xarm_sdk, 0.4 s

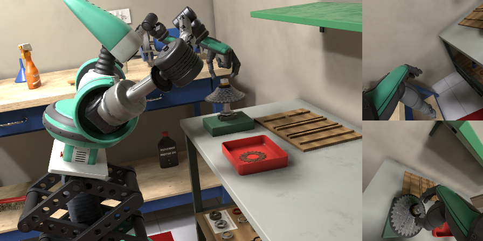R 508 -105 1011, 0 -1 -100, 93 -37 1, 45, tips 14 17 125, 24 77 126, 7 78 125, -9 40 65, -21 39 58. L 453 298 984, 0 -1 -100, -100 0 0, 96, tips 15 12 123, 21 -106 124, 4 -106 125, -13 -107 122, -28 -104 102. Base. Camera 109 -1364 1315, 18 93 -32, 97 -22 -12
right.set_servo_cartesian([508.2, -104.8, 1010.8, 179.6, 0.4, 68.3])
right.set_gripper_position(399)
right.move_thumb(13.9, 17.3, 124.6)
right.move_index(23.6, 77.0, 125.6)
right.move_middle(6.8, 77.7, 125.5)
right.move_ring(-9.4, 40.1, 64.7)
right.move_little(-21.3, 39.3, 58.4)
left.set_servo_cartesian([452.8, 298.1, 984.4, -180.0, -0.4, -89.9])
left.set_gripper_position(850)
left.move_thumb(15.1, 12.0, 123.1)
left.move_index(21.1, -105.7, 124.2)
left.move_middle(4.0, -106.2, 125.3)
left.move_ring(-12.5, -106.9, 121.6)
left.move_little(-28.1, -104.4, 102.2)
base.move(0.0, 0.0, 0.0)

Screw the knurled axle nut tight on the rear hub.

right.set_servo_cartesian([475.3, -153.7, 1039.6, 179.7, 0.2, 76.5])
right.set_gripper_position(615)
right.move_thumb(15.3, 4.7, 124.5)
right.move_index(24.0, 89.3, 125.5)
right.move_middle(6.8, 89.3, 125.5)
right.move_ring(-9.5, 40.4, 65.8)
right.move_little(-21.0, 39.5, 58.9)
left.set_servo_cartesian([452.6, 297.8, 984.6, -179.9, -0.4, -89.9])
base.move(0.0, -0.2, 0.0)
